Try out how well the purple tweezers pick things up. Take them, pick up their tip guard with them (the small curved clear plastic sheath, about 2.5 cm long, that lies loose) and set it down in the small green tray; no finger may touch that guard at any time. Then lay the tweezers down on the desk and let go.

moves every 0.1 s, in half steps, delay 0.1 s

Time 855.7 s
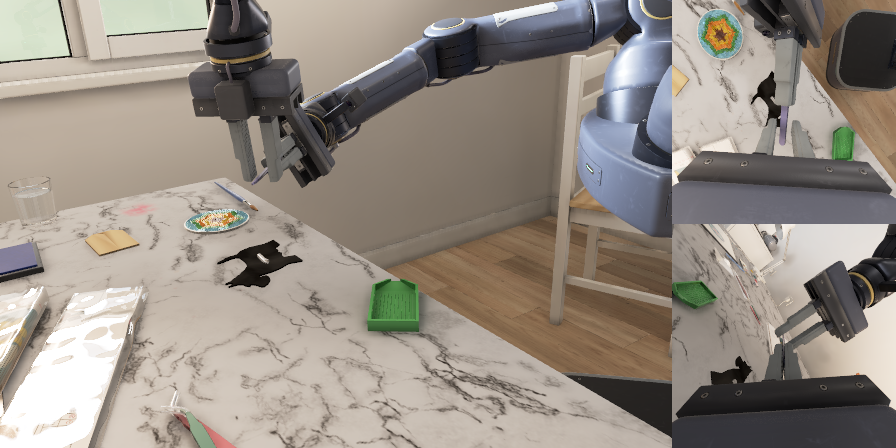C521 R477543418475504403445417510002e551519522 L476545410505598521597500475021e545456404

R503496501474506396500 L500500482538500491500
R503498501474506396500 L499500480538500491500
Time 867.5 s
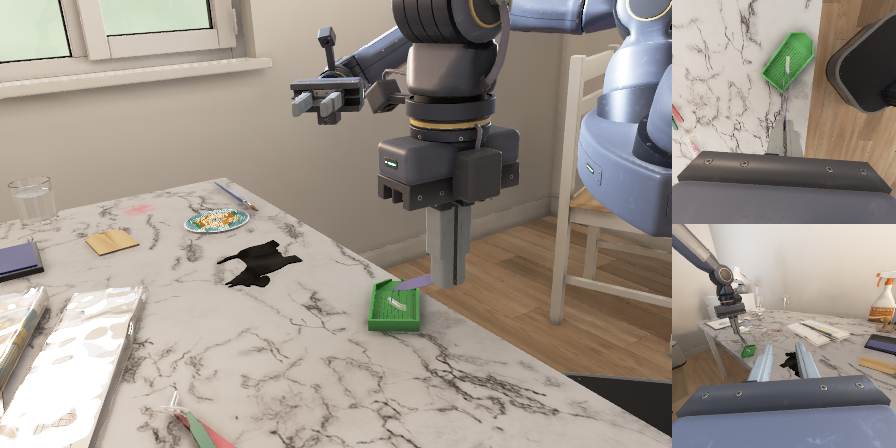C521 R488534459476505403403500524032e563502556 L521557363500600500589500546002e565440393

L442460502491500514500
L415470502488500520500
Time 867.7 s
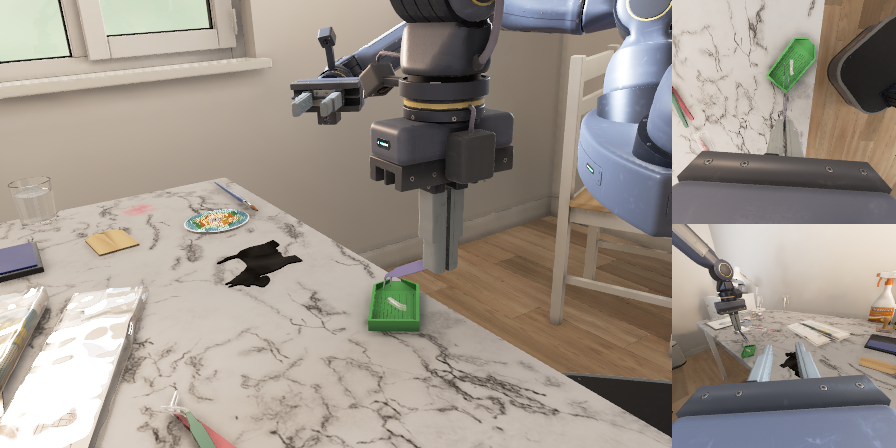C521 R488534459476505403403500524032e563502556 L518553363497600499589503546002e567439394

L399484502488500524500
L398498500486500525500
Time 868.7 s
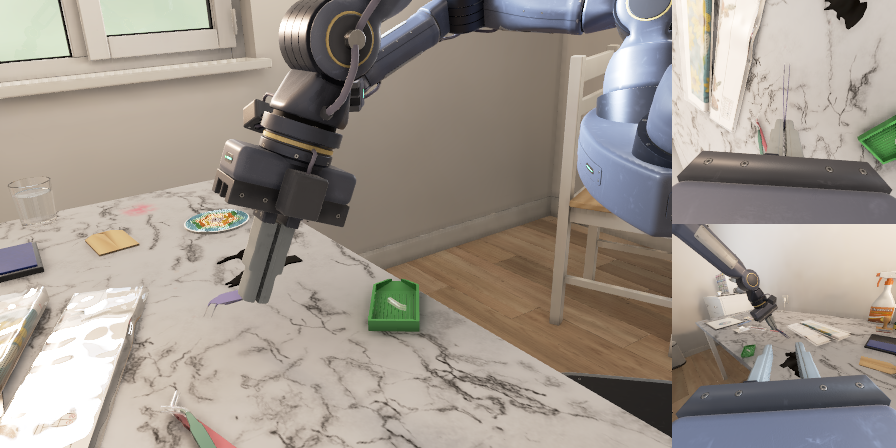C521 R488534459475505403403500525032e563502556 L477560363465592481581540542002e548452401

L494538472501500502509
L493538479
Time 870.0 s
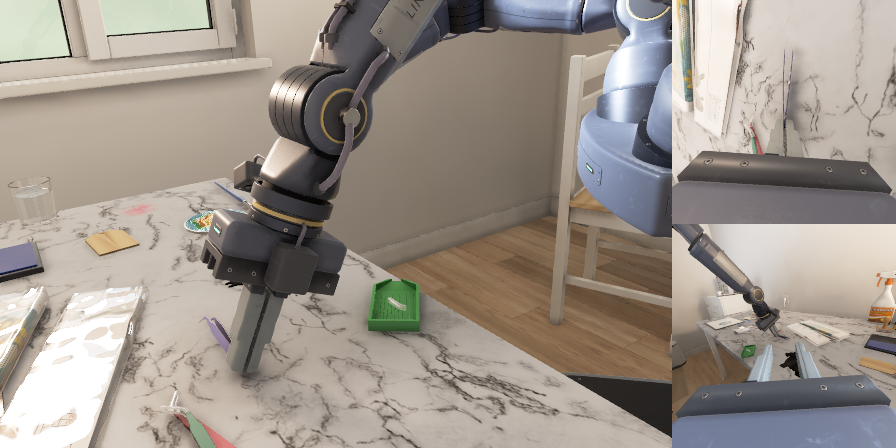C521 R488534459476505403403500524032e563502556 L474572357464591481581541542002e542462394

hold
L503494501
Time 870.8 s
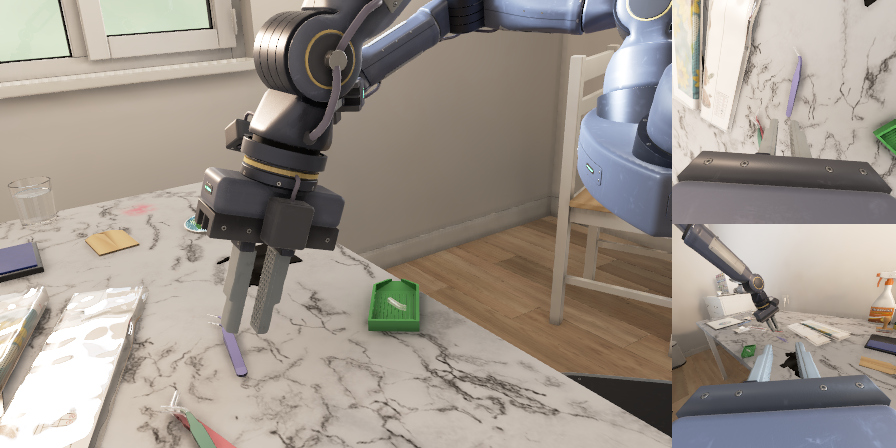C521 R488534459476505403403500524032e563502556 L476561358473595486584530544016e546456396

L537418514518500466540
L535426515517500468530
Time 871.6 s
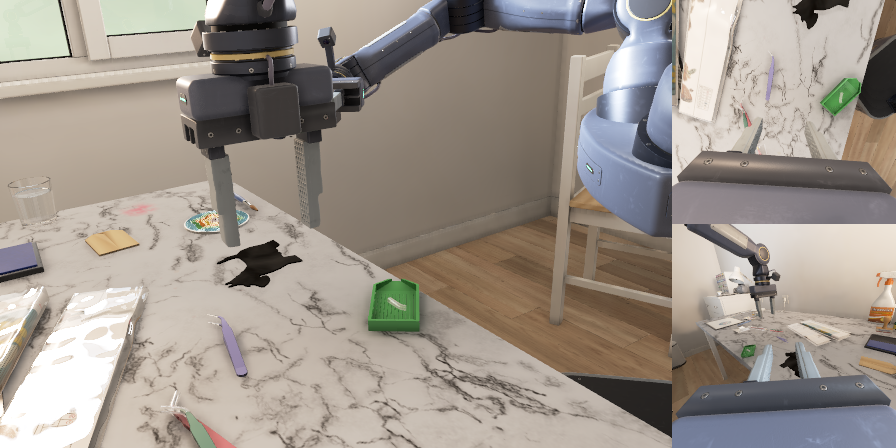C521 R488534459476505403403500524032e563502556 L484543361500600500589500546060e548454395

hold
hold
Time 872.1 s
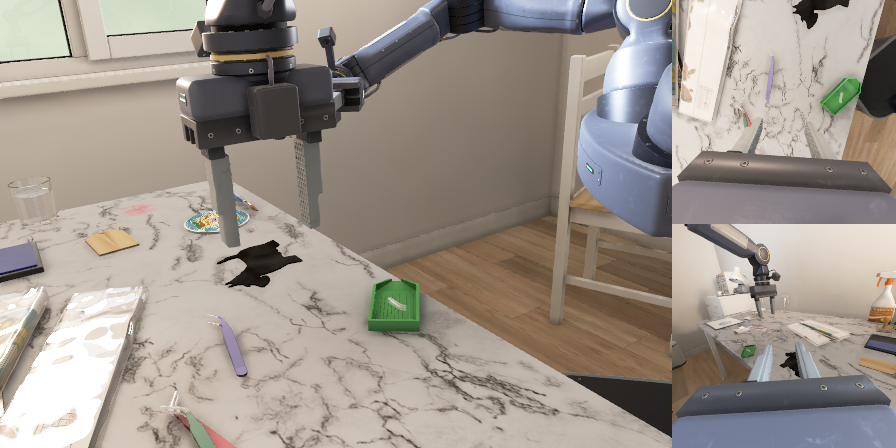C521 R488534459476505403403500524032e563502556 L484543361500600500589500546060e548454395

done
